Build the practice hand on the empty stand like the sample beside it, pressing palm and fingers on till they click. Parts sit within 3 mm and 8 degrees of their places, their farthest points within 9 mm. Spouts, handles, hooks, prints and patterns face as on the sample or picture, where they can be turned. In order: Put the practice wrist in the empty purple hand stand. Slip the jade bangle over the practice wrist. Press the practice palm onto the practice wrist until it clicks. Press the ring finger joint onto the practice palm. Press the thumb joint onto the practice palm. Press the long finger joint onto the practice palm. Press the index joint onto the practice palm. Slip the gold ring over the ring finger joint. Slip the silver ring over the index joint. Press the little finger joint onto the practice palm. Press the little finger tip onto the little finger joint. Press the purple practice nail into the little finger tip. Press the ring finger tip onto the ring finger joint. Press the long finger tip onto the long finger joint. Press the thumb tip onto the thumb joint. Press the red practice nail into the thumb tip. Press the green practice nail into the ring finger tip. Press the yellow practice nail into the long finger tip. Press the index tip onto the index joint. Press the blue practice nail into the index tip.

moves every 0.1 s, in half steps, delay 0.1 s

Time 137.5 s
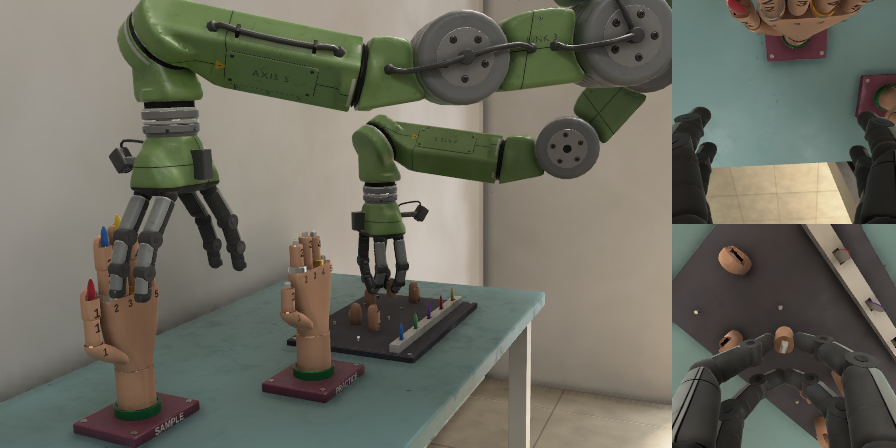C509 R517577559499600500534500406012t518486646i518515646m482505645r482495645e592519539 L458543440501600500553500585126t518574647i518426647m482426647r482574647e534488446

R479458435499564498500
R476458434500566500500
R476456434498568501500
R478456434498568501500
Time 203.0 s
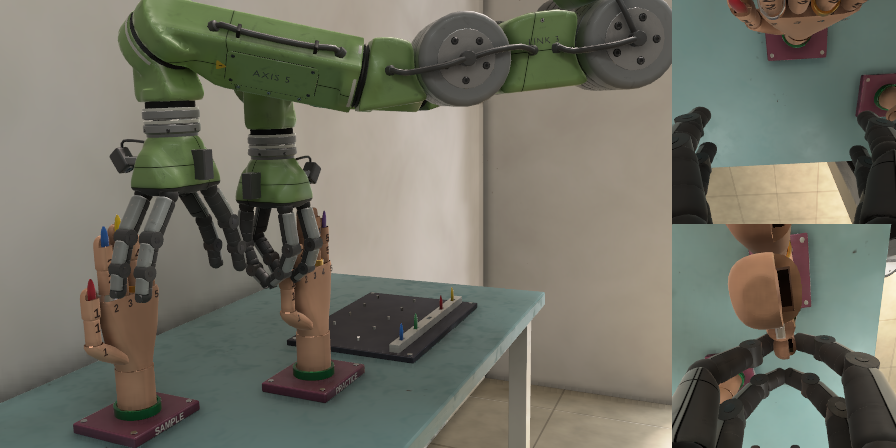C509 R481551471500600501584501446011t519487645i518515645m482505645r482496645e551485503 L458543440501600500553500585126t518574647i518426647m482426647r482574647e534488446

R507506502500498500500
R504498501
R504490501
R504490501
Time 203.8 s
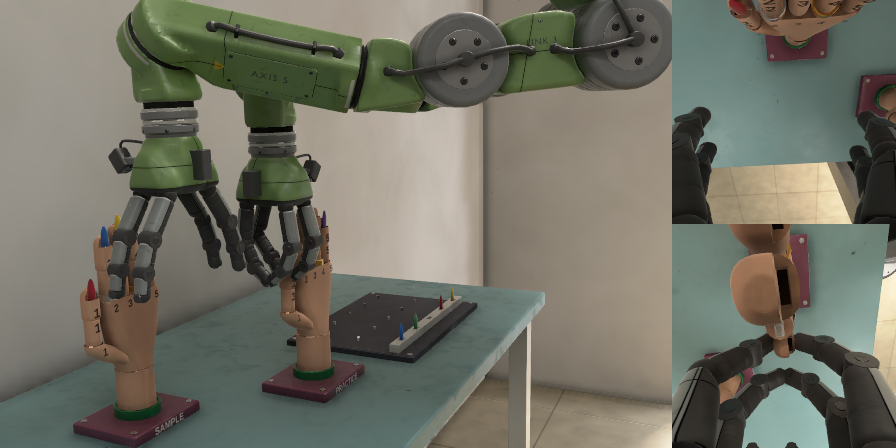C509 R481551471500600500585500447012t519487645i518514645m482505645r482496645e552486503 L458543440501600500553500585126t518574647i518426647m482426647r482574647e534488446

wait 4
Rm500464473r500536472
Rm500465473r500535472
Rt500520491i500471485m500475483r500526483
Rt500506498i500491497m500494496r500506496
Rt500499500i500501500m500504500r500496500
Rt500499500i500501500m500505501r500495501
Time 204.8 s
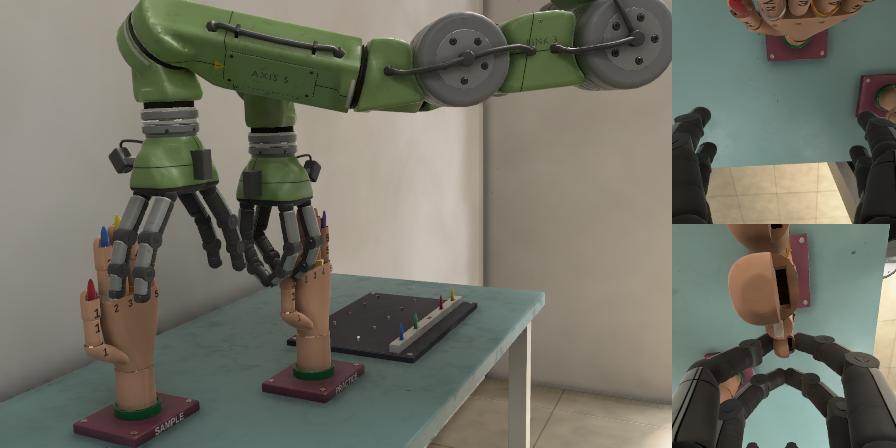C509 R481551471500600501585501447012t519486646i518515646m482506645r482495645e552486503 L458543440501600500553500585126t518574647i518426647m482426647r482574647e534488446

Rt500499499i500501499m500505500r500495500
Rt500498499i500502499m500504500r500496500
Rt500494500i500506500m500508501r500491501
Rt500491501i500508501m500512501r500487501
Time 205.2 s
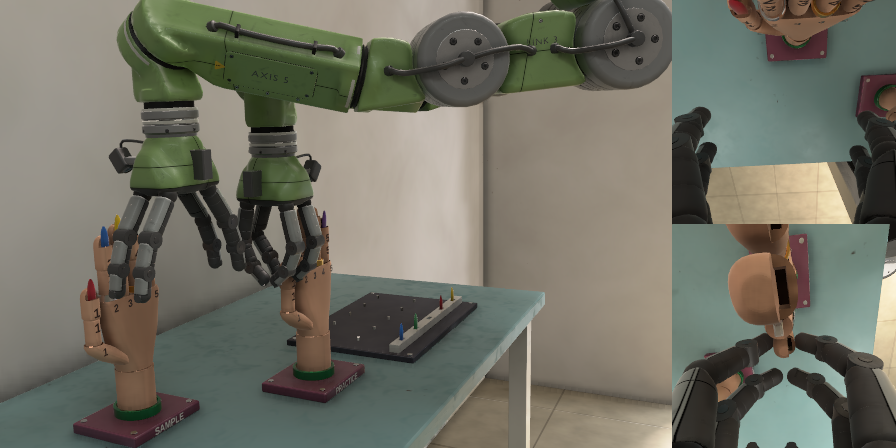C509 R481551471500600501585501447018t519484645i518517646m482511645r482490645e552486503 L458543440501600500553500585126t518574647i518426647m482426647r482574647e534488446

Rt500494501i500505501r500488501
Rt500498501i500501501
R503496501t500502500r500497500
R503482501
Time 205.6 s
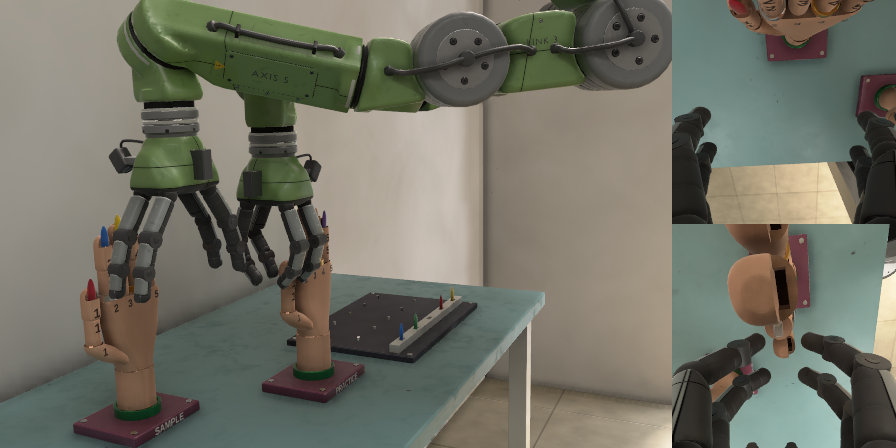C509 R481551471500600501585501447031t519476646i518523646m482522646r482478646e552486503 L458543440501600500553500585126t518574647i518426647m482426647r482574647e534488446

R503464501500498500500t500501500
R503444501
R506428504t500502500i500496500m500498500r500503500
R510412518t500504500i500495500m500496500r500504500
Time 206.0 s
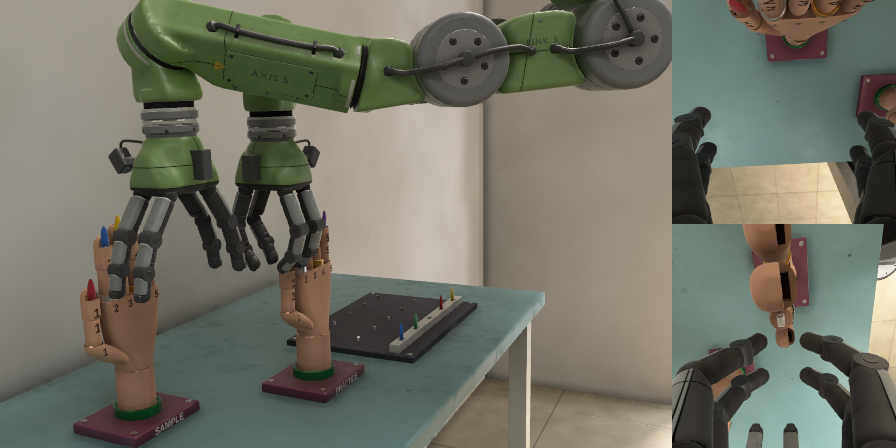C509 R481544471500600501585501447028t519478646i518522647m482523646r482477646e552484503 L458543440501600500553500585126t518574647i518426647m482426647r482574647e534488446

R518408534500498500500t500504500i500495500r500504500
R529422558t500504500i500495499m500496500r500504500
R543446579501498497500t500504500i500497500m500496500r500504500
R553476590501498497500m500496500r500504500
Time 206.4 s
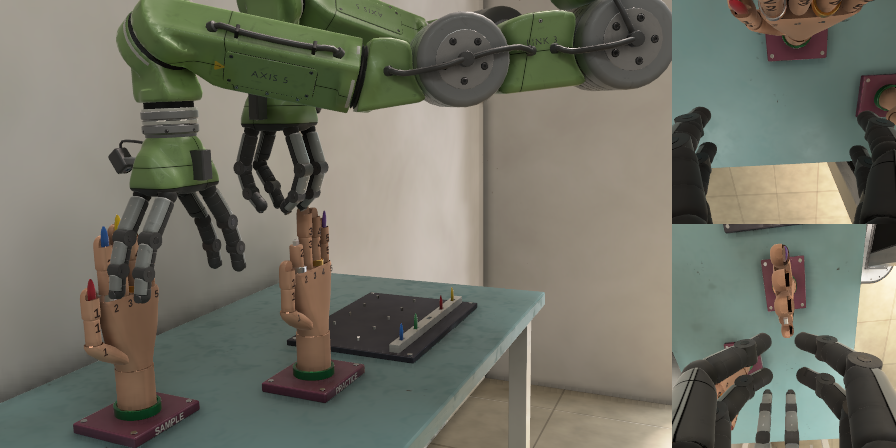C509 R484527478499600500586501448019t519482646i518517647m482519646r482481646e555480507 L458543440501600500553499585126t518574647i518426647m482426647r482574647e534488446

R558500593t500507497i500489496m500490496r500511496
R560522592501498497500t500501500i500499500m500499500r500501500
R560536588t500506498i500491496m500492497r500508497
R563548582501498497500t500511496i500484493m500485494r500515493
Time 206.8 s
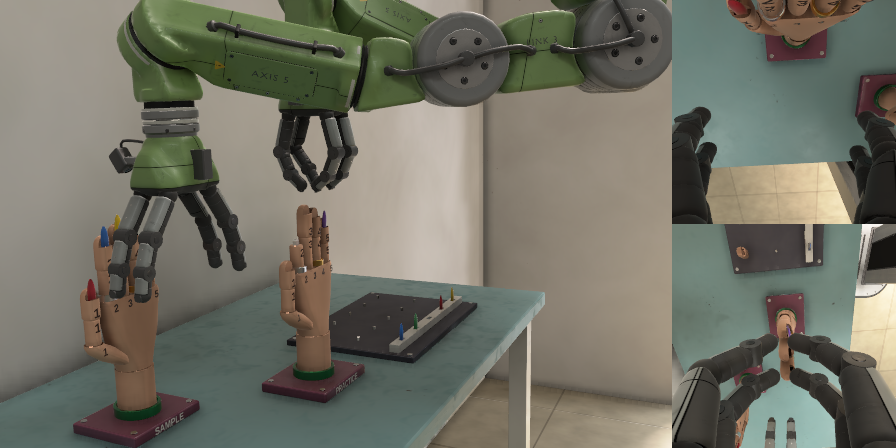C509 R495525496499600500586501449006t519488645i518510645m482512644r482489644e567485517 L458543440501600500553499585126t518574647i518426647m482426647r482574647e534488446

R564554578t500497502i500504502m500503502r500497502
R562560574501498497500t500494503
R564564572501496497500i500510504r500491504e567540531
R563566570e568536528
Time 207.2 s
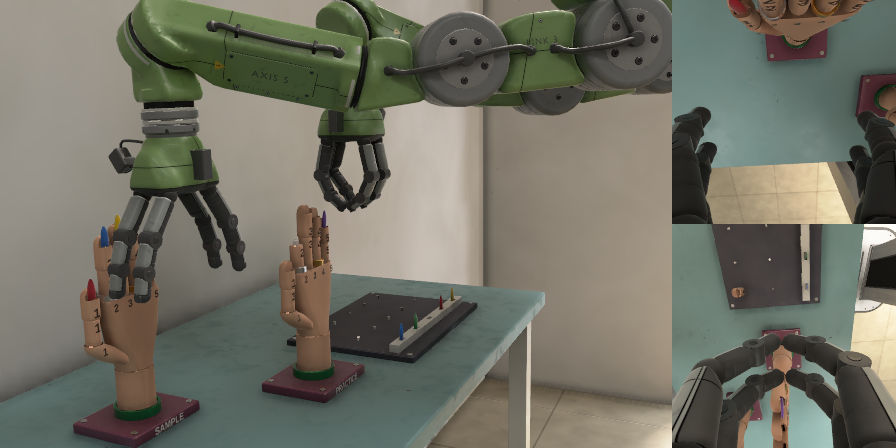C509 R507536512499600500587500450006t519488646i518510645m482511645r482490645e581495526 L458543440501600500553499585126t518574647i518426647m482426647r482574647e534488446

R562566568502498499500
R559566565
R559568565502498499500
R559568565
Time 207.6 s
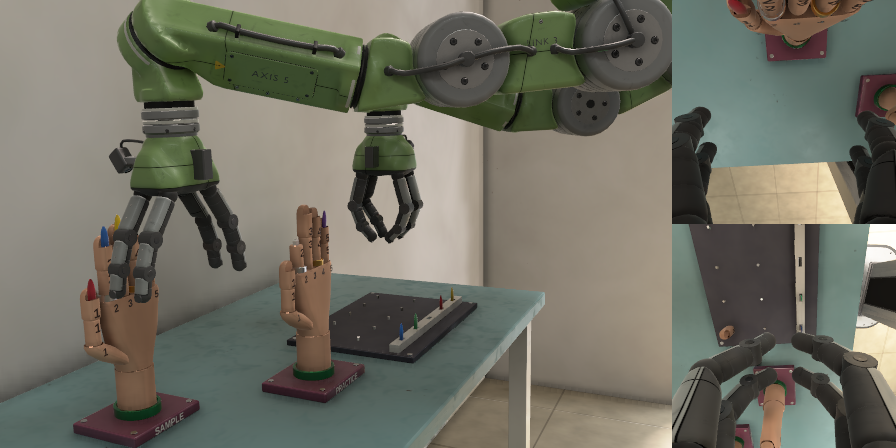C509 R520550526500600500588500452013t519486647i518515647m482515647r482485647e595503531 L458543440501600500553499585126t518574647i518426647m482426647r482574647e534488446

R560568567500498500500
R560566567500498500500
R557564565
R552560561502498499500
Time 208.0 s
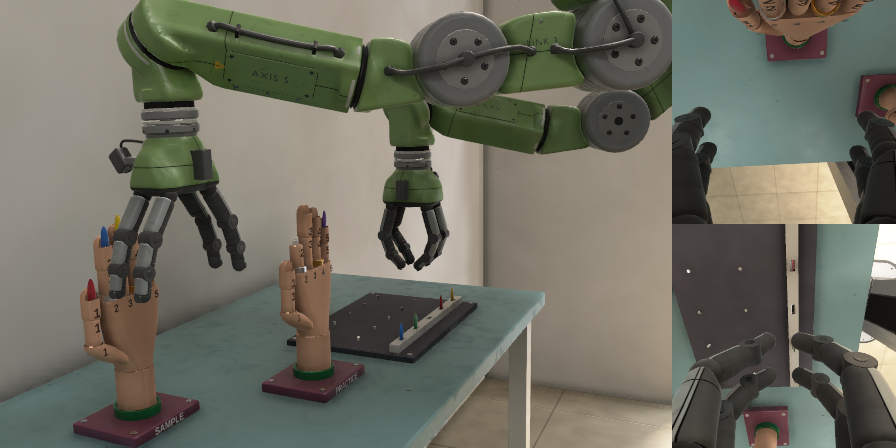C509 R532564540500600500588500453013t519486647i518515647m482515647r482485647e608509533 L458543440501600500553500585126t518574647i518426647m482426647r482574647e534488446

R545550555
R534536539
R520520523
R509510510
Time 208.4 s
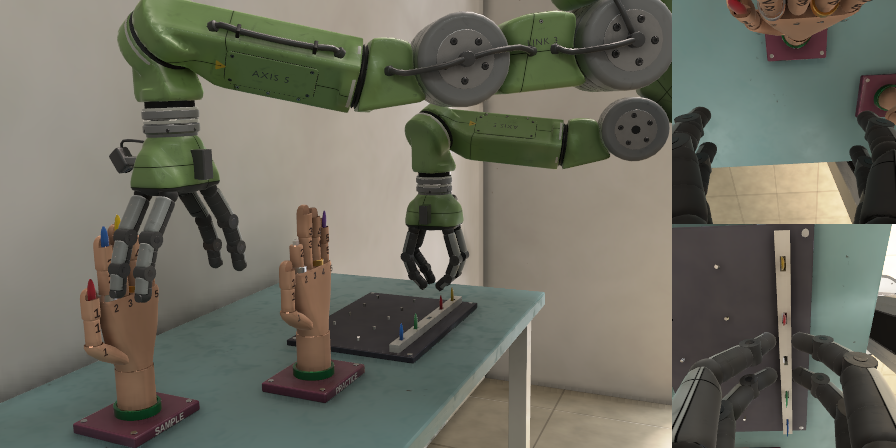C509 R541575551500600500589500454013t519486647i518515647m482515647r482485647e615512532 L458543440501600500553500585126t518574647i518426647m482426647r482574647e534488446

R503502503
hold
hold
hold
hold
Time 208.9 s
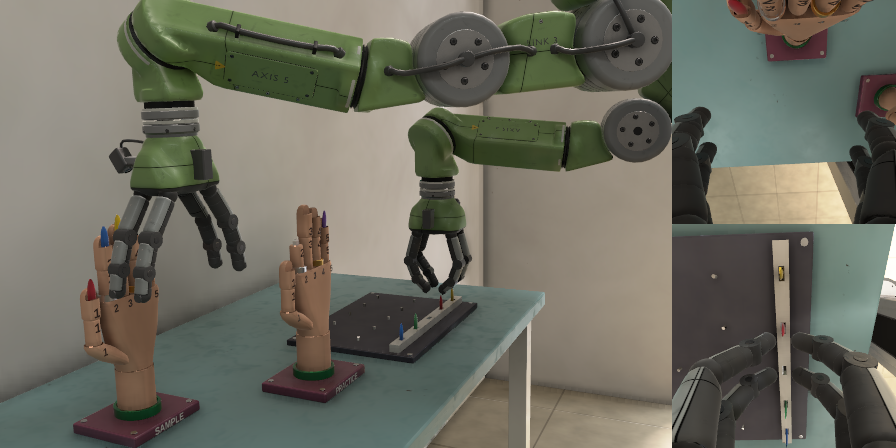C509 R542576553500600500589500454013t519486647i518515647m482515647r482485647e616512532 L458543440501600500553500585126t518574647i518426647m482426647r482574647e534488446

hold
R500500500
hold
R502500499
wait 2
R502504499
R502510499
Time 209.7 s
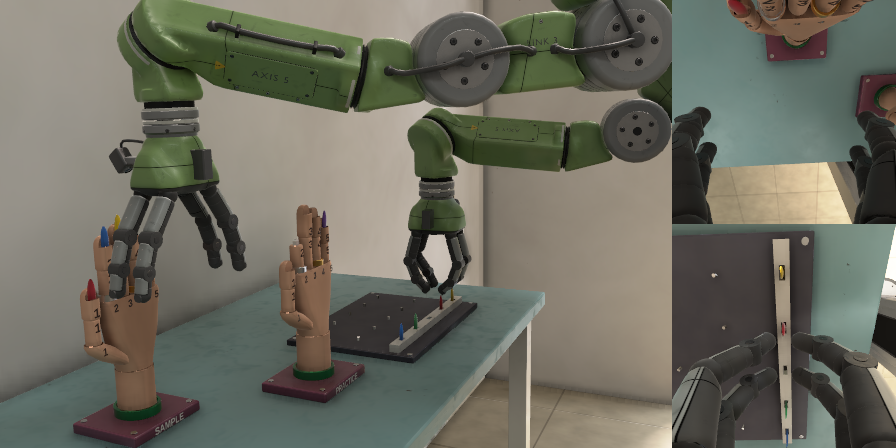C509 R541576553500600501589500454013t519486647i518515647m482515647r482485647e616512532 L458543440501600500553500585126t518574647i518426647m482426647r482574647e534488446

R502520499
R502526499
R502526499
R502520499
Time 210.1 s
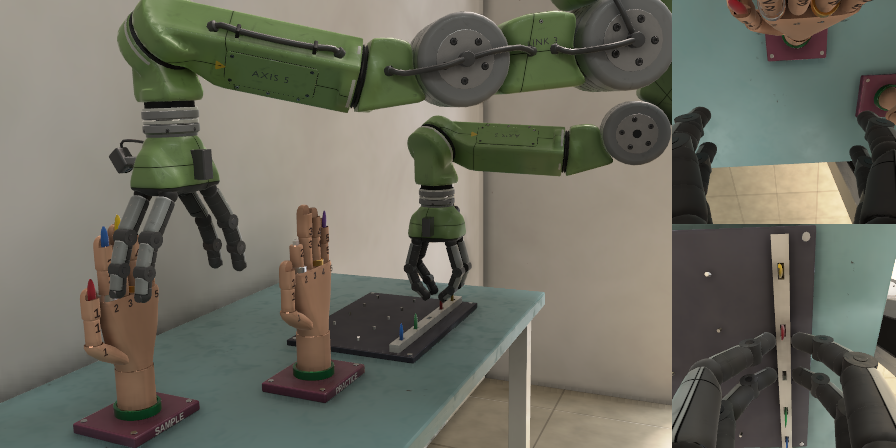C509 R541580552500600500589500454013t519486647i518515647m482515647r482485647e616514532 L458543440501600500553500585126t518574647i518426647m482426647r482574647e534488446

R502510499
hold
hold
Rt500504500i500496500m500497500r500504500
Rt500506500i500495500m500495500r500505500
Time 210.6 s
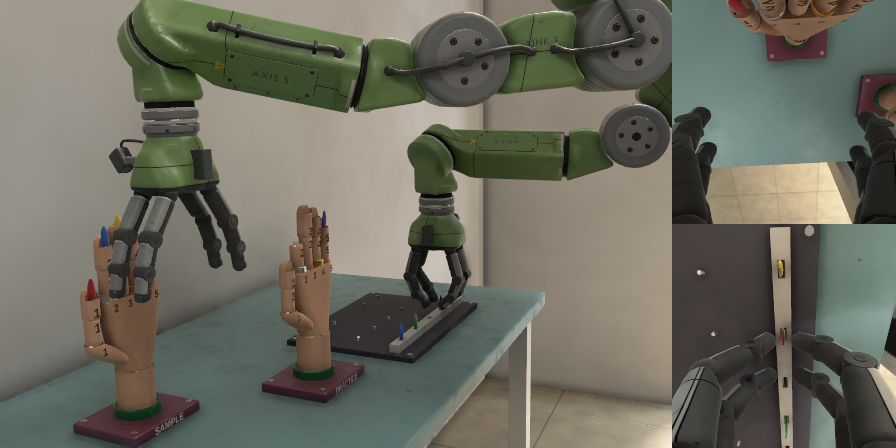C509 R541583552500600501589500454013t519486647i518515647m482515647r482485647e616514532 L458543440501600500553500585126t518574647i518426647m482426647r482574647e534488446

Ri500494500m500495500r500505500
Rt500506500i500494500m500495500r500506500
Rt500505500i500494500m500495500r500506500
Ri500495500m500495500r500506500
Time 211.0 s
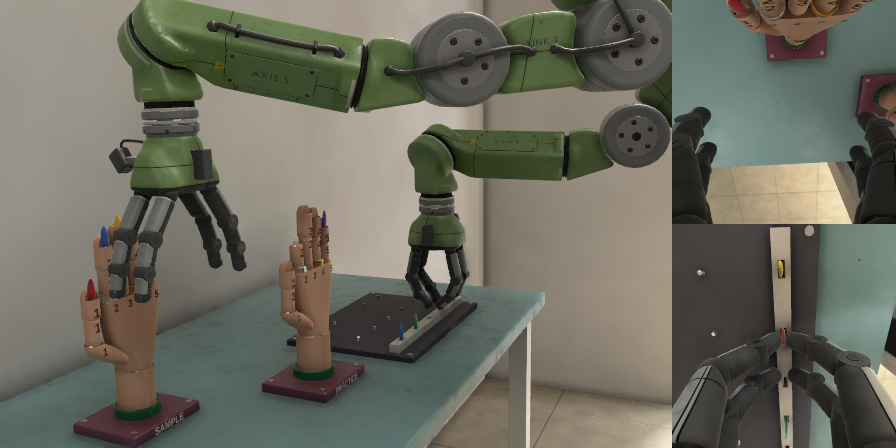C509 R541583552500600501589500454001t519492647i518509647m482510647r482490647e616514532 L458543440501600500553500585126t518574647i518426647m482426647r482574647e534488446

Rt500502499i500497499m500499499r500502499
Rt500505497i500492496m500495497r500505497
Rt500509495i500487493m500490494r500510494
Rt500511495i500485493m500487494r500512494
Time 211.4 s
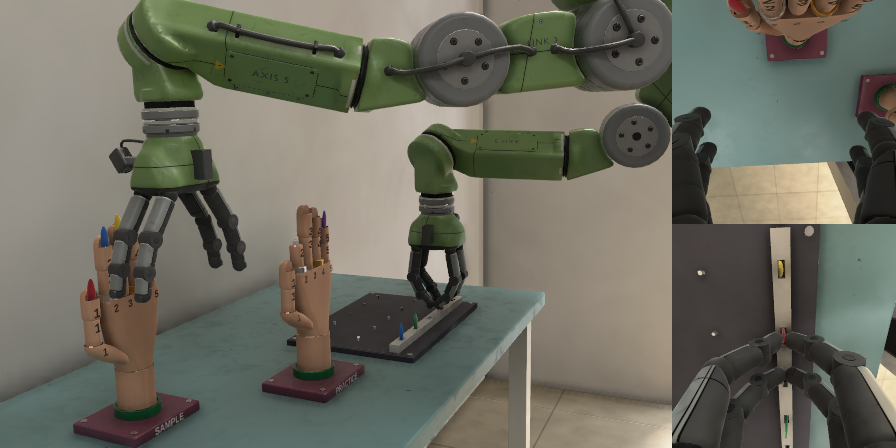C509 R541583552500600501589500454000t519493647i518508648m482508646r482494647e616514532 L458543440501600500553500585126t518574647i518426647m482426647r482574647e534488446

hold
R502490499i500486493
R502480499
R501470497
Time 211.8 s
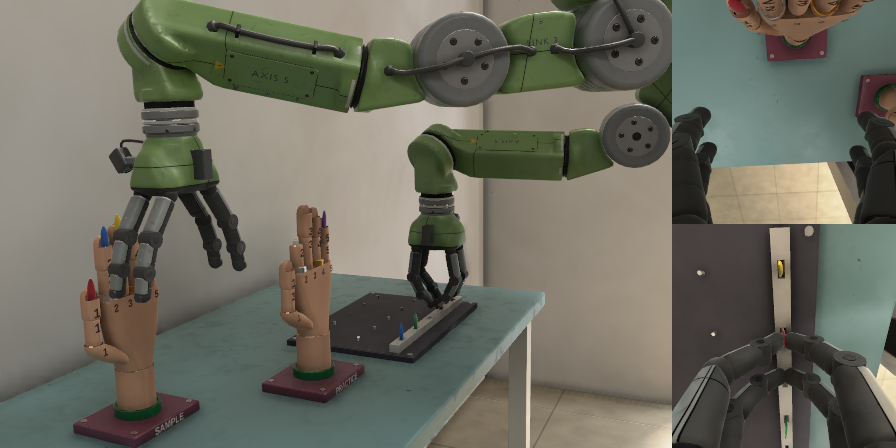C509 R541582552500600501589500454000t519494647i518507647m482506645r482495646e616514532 L458543440501600500553500585126t518574647i518426647m482426647r482574647e534488446

R496464489
R486460463
R475458437
R469458418
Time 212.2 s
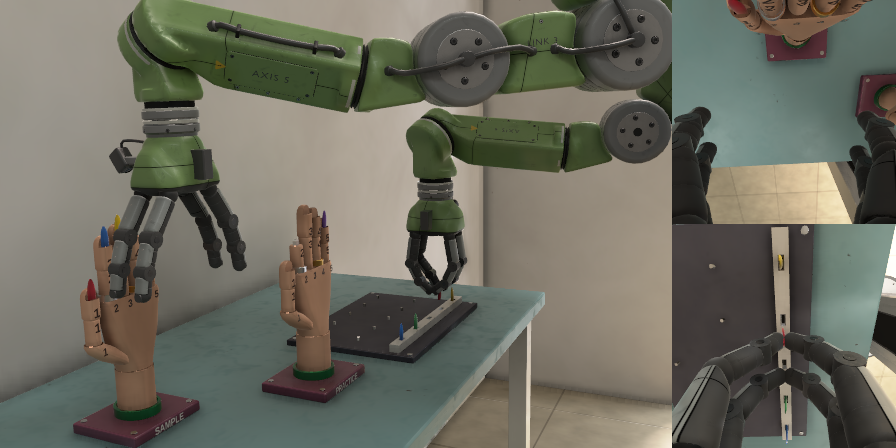C509 R540575549500600501589500454000t519494647i518507647m482506645r482495646e615513532 L458543440501600500553500585126t518574647i518426647m482426647r482574647e534488446

R463458407e468486498
R462458403498500501500e460486494
R461458401e455484490 Le500500500
R464460402
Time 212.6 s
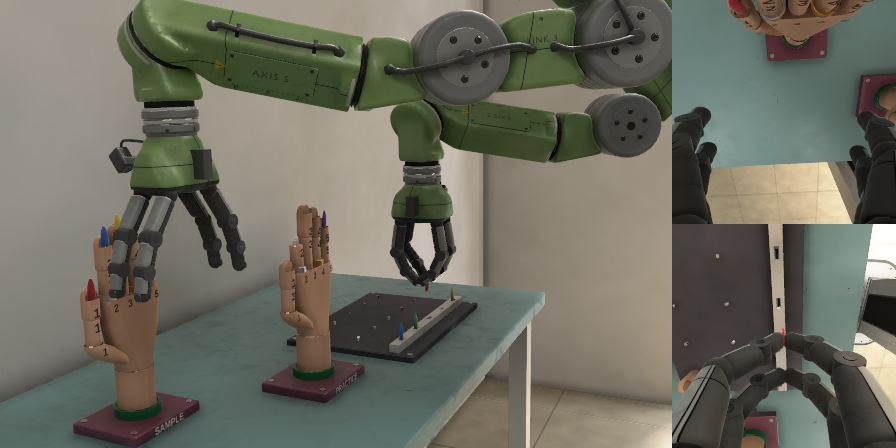C509 R532567530500600501589501454000t519494647i518507647m482506645r482495646e609510532 L458543440501600500553500585126t518574647i518426647m482426647r482574647e534488446

R462458403
R462456405
R462456405
R461456406
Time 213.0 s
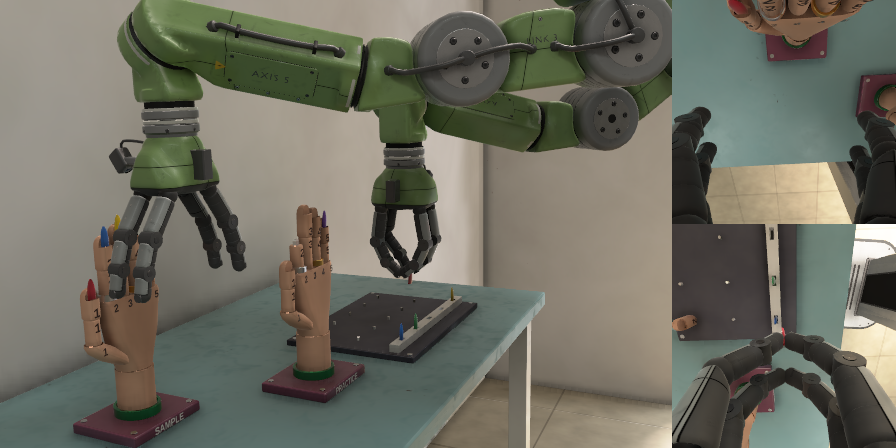C509 R524558510500600501589500454000t519494647i518507647m482506645r482495646e598507527 L458543440501600500553500585126t518574647i518426647m482426647r482574647e534488446

R459454406
R457454407
R455456409
R450458413
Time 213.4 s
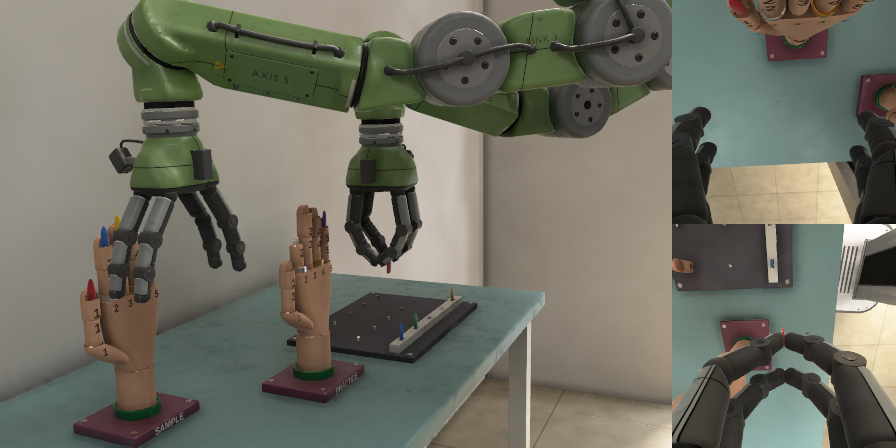C509 R514549490500600501589500454000t519494647i518507647m482506645r482495646e584501519 L458543440501600500553500585126t518574647i518426647m482426647r482574647e534488446

R442460418
R428468427
R416476443
R416490469
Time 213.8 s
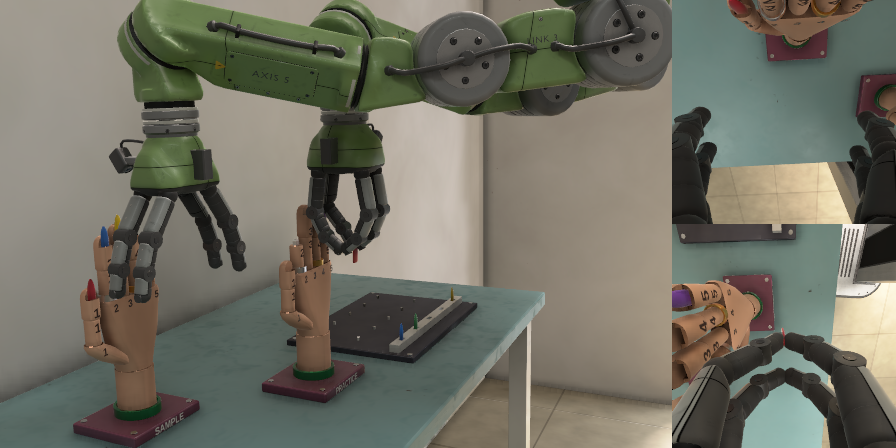C509 R502541472501600501589500454000t519494647i518507647m482506645r482495646e569492507 L458543440500600500553500585126t518574647i518426647m482426647r482574647e534488446

R425502491
R449508504
R471506507
R488504508
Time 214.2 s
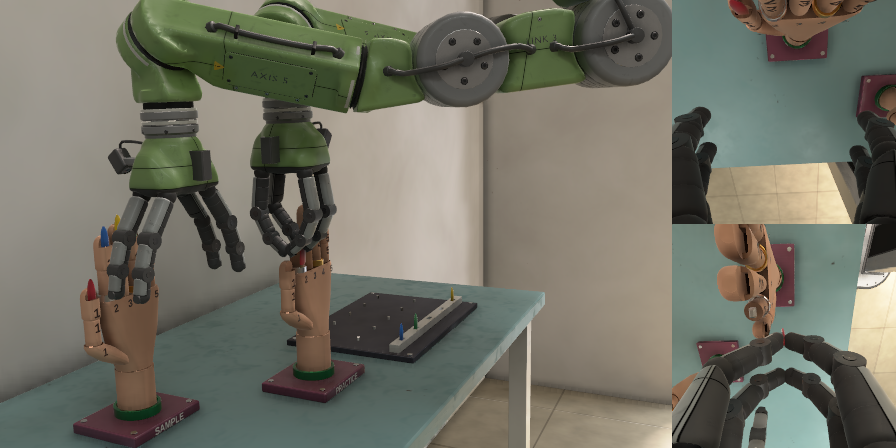C509 R486541468501600501589499454000t519494647i518507647m482506645r482495646e555483502 L457543440501600500553500585126t518574647i518426647m482426647r482574647e534488446

hold
hold
hold
R496500506496496495500
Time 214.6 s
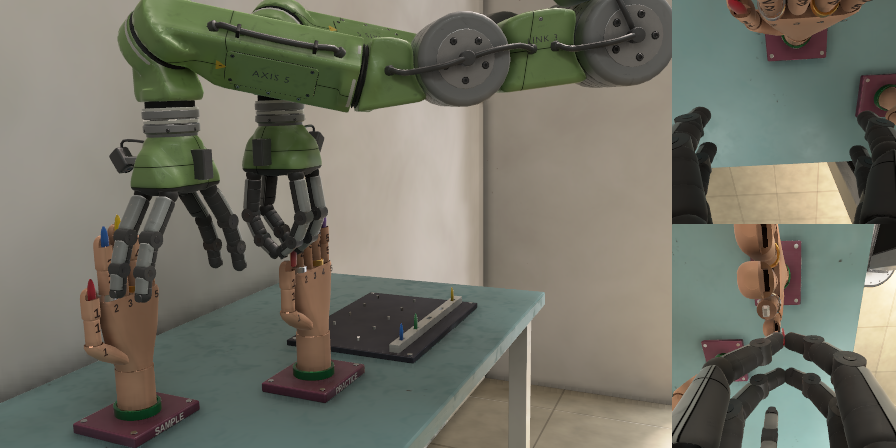C509 R484541469500600500589500454000t519494647i518507647m482506645r482495646e554482502 L458543440501600500553500585126t518574647i518426647m482426647r482574647e534488446

R491500511492490490500
R493502511495492491500
R498506507
R503508501
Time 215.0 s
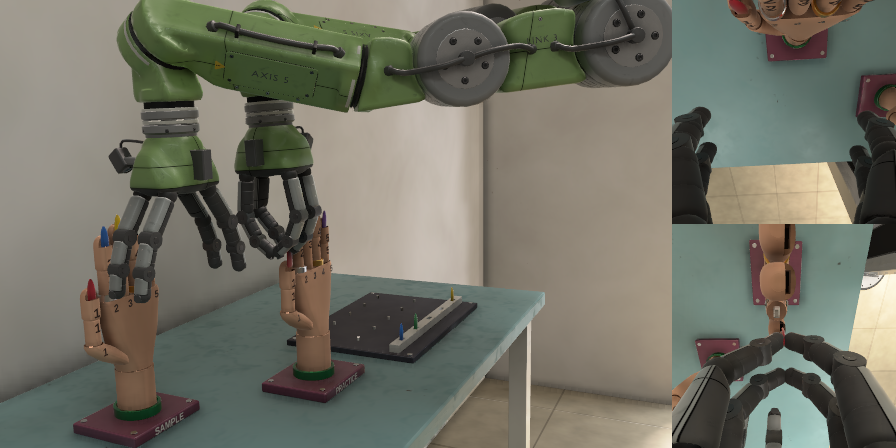C509 R482542470505600497591494458000t519494647i518507647m482506645r482495646e550479503 L458543440501600500553500585126t518574647i518426647m482426647r482574647e534488446

R504508501
R504508501
R504506501
R503504501
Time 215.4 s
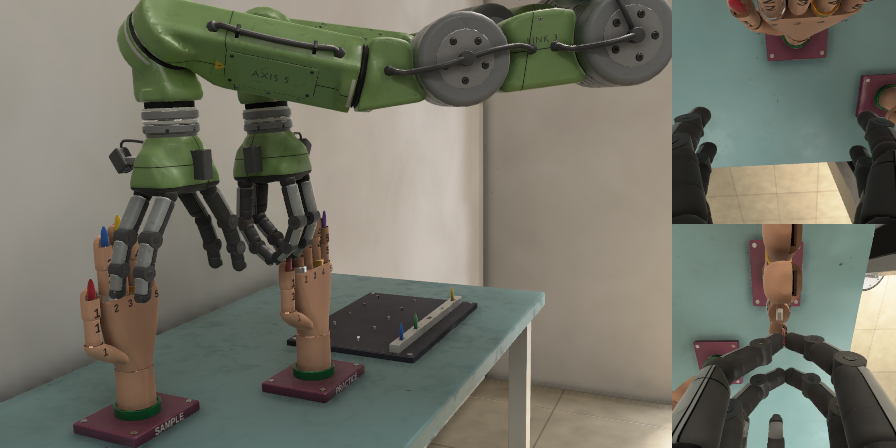C509 R482544470506600497591494458000t519494647i518507647m482506645r482495646e550480503 L458543440501600500553500585126t518574647i518426647m482426647r482574647e534488446

hold
hold
hold
Rt500507497i500489495m500492496r500509496
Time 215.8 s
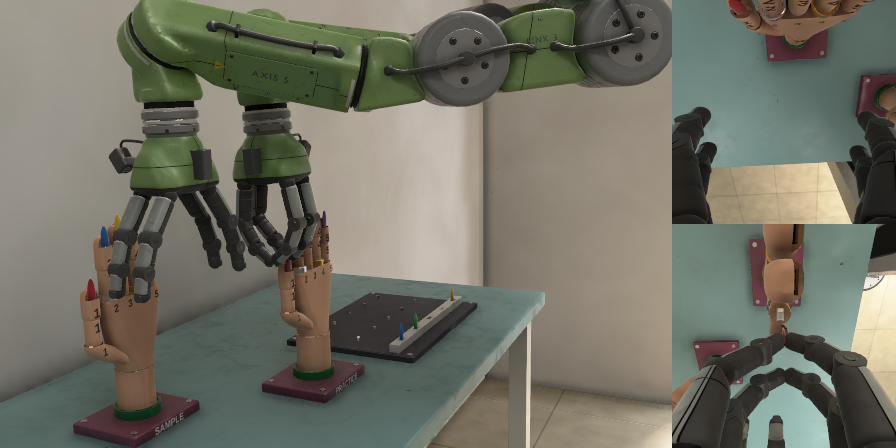C509 R482544470505600498591494458000t519495647i518508647m482506645r482495646e550480503 L458543440501600500553500585126t518574647i518426647m482426647r482574647e534488446

Rt500502499i500496499m500497499r500503499
Rt500499500i500501500m500501500r500499500
Rt500498500i500501500m500501500r500499500
Rt500498500i500501500m500502500r500498500
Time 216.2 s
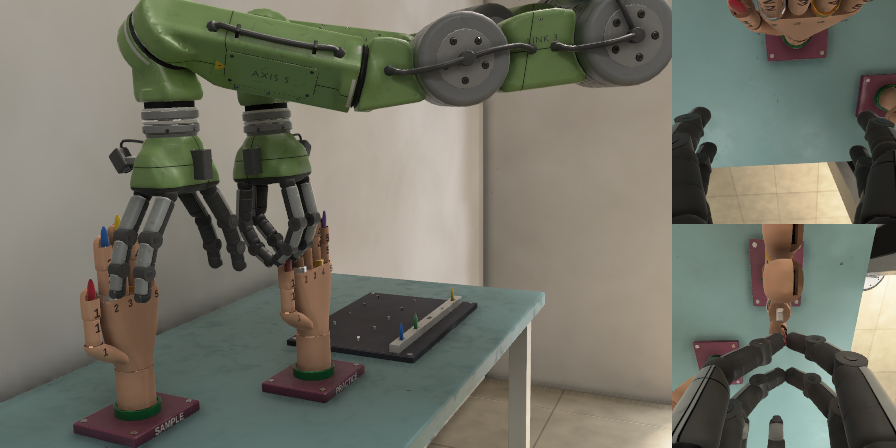C509 R482544470505600498591494458000t519494647i518509647m482508646r482494646e550480503 L458543440501600500553500585126t518574647i518426647m482426647r482574647e534488446

Rt500497500i500502499m500502499r500498499
Rt500495501i500503500m500503500r500497500
Rt500494501i500503500m500501500
Rt500494501i500502500
Rt500494501r500499500
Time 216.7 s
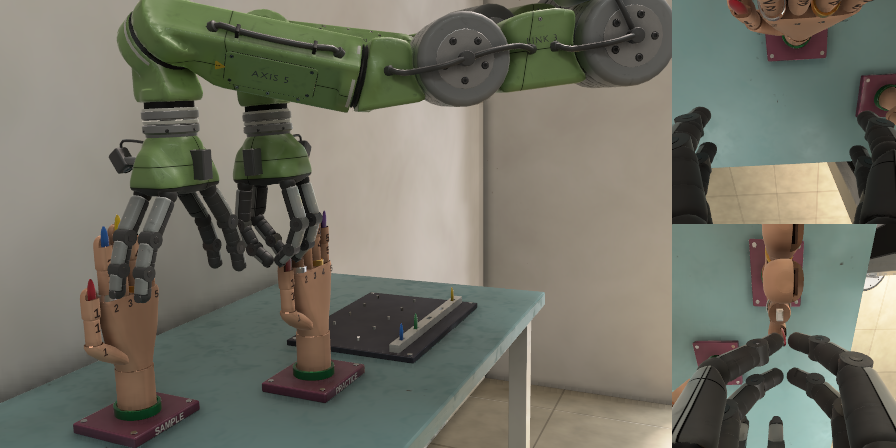C509 R482544470505600498591494458004t519492646i518512647m482510646r482491646e550480503 L458543440501600500553500585126t518574647i518426647m482426647r482574647e534488446

hold
R504490501501500504500t500499500i500499500r500499500
R506480500502500506500t500501500m500501501
R506476498502500508500t500502500m500502501r500498501
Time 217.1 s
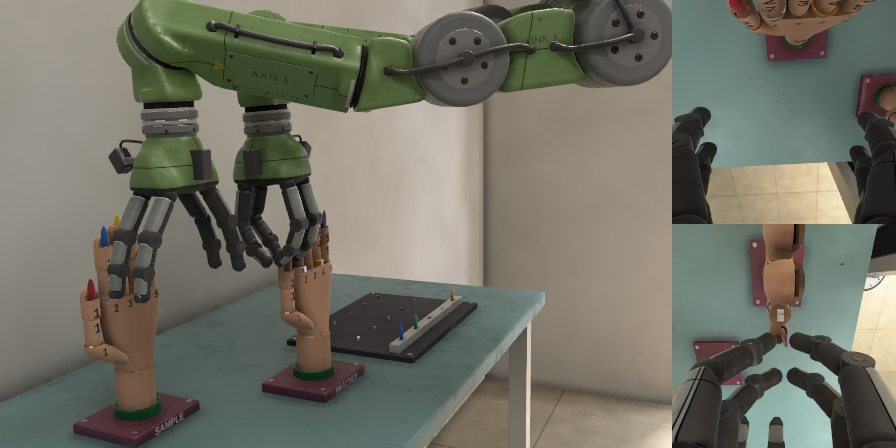C509 R482544470505600498591495458011t519486647i518513647m482510646r482490646e550480503 L458543440501600500553500585126t518574647i518426647m482426647r482574647e534488446

R504478499504500507500
R504486501504500505500
hold
R503498501
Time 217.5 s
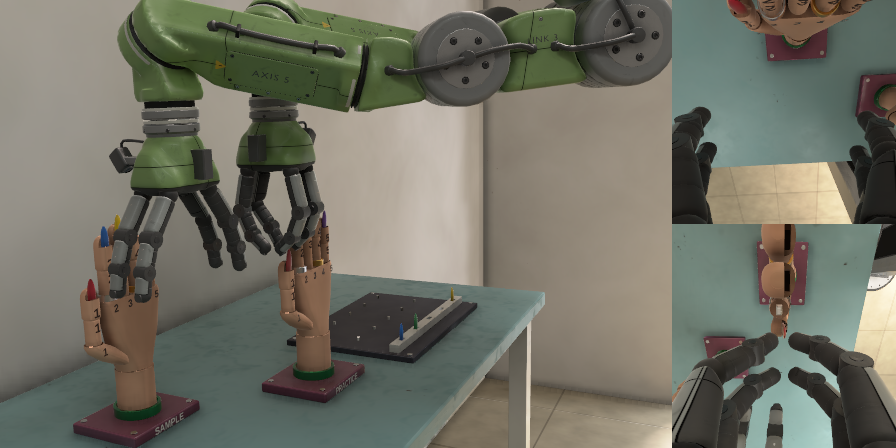C509 R482540470500600500591500458008t519488647i518512647m482511646r482489647e553481502 L458543440501600500553500585126t518574647i518426647m482426647r482574647e534488446

Rt500503500i500497500m500497500r500503500
Rt500506500i500494500m500495500r500505500
Rr500505500
Rt500505500i500494500m500495500r500505500
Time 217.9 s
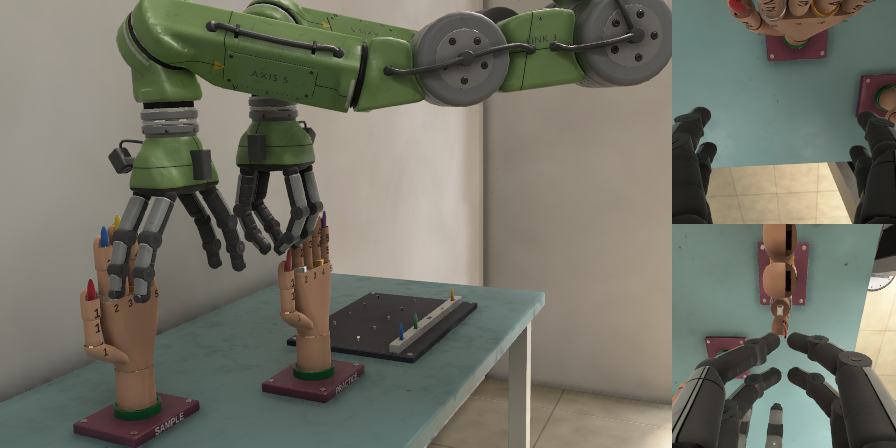C509 R482540470500600500591500458003t519491647i518510647m482510647r482490647e553481502 L458543440501600500553500585126t518574647i518426647m482426647r482574647e534488446

Rt500503499i500496499m500497499r500504499
R504502501t500507497i500490496m500491496r500509496
R504508501i500491496m500492496r500508496
R504510501t500505498i500493497m500494498r500506498
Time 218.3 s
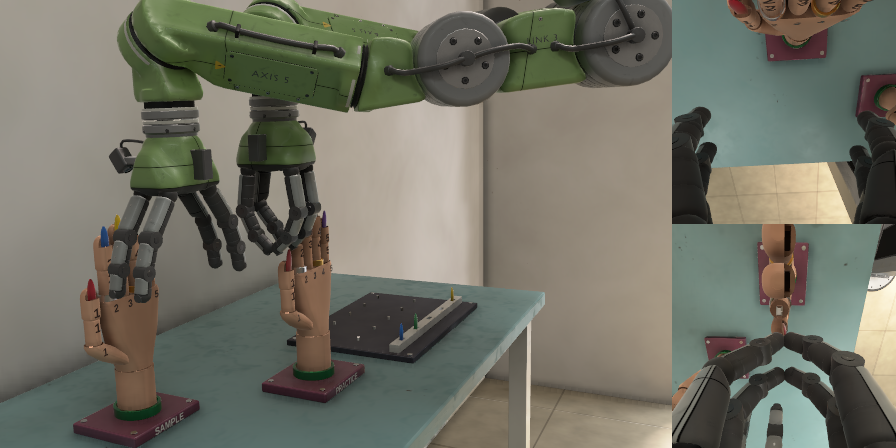C509 R482540470500600500591500458000t519494647i518507647m482507647r482494647e553481502 L458543440501600500553500585126t518574647i518426647m482426647r482574647e534488446

R503510501r500506498
R503510501t500504499i500494497m500492497r500508497
R504510501t500505498i500492497m500491496r500509496
R504508501
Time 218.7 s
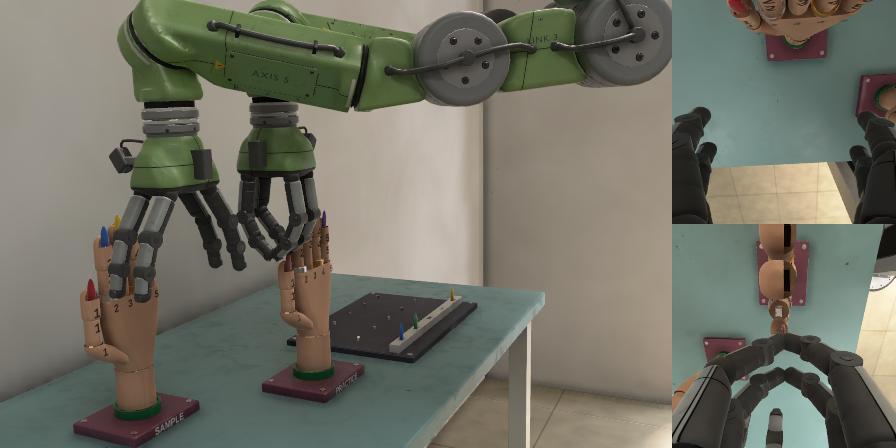C509 R482542470500600500591500458000t519496646i518504646m482506647r482494647e552482502 L458543440501600500553500585126t518574647i518426647m482426647r482574647e534488446

Rr500509496
hold
Ri500492496
R503502503
R503492503t500501499i500496498m500495498r500505498
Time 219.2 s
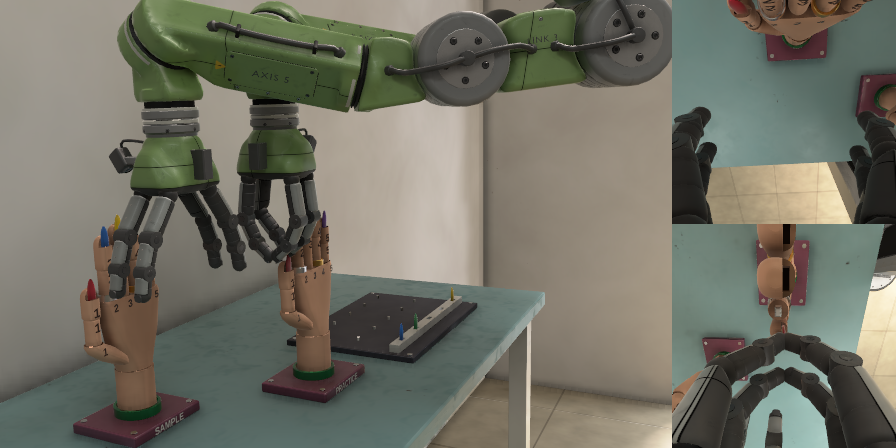C509 R482543469500600500591500458000t519497646i518504646m482506646r482494647e552482502 L458543440501600500553500585126t518574647i518426647m482426647r482574647e534488446

R509480501t500494500i500504499m500503499r500497499
R534468500496500501500t500490500i500509500m500508500r500492500
R562466496494500502500t500491500i500510500m500508500r500491500
R589488509494500502500
